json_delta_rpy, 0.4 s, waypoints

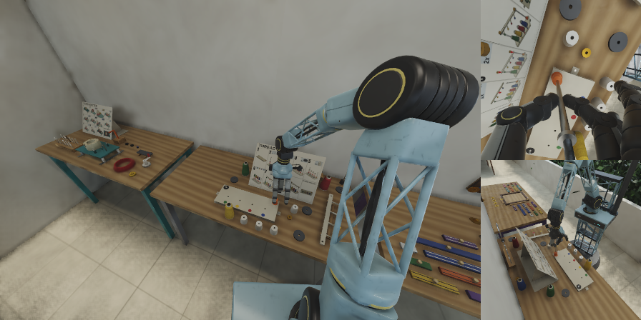R 623 16 142, -8 0 -100, -100 4 8, 3, tips 0 -15 175, 30 95 176, 0 11 177, -30 95 176. Base. Camera 26 206 827, 77 3 -64, 3 -100 0

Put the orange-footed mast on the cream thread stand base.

{"arm": {"position": {"x": 0.5, "y": -1.0, "z": -0.6}, "rotation": {"roll": 0.1, "pitch": -3.9, "yaw": 0.0}, "grip": 0.00, "thumb": {"thumb_x": 0.0, "thumb_y": 24.7, "thumb_z": -13.0}, "index": {"index_x": 0.0, "index_y": -0.2, "index_z": 0.1}, "middle": {"middle_x": 0.0, "middle_y": -37.2, "middle_z": -22.8}, "ring": {"ring_x": 0.0, "ring_y": -0.2, "ring_z": 0.1}}, "base": {"forward": 0.1, "left": 0.0, "turn_left": 0.0}}
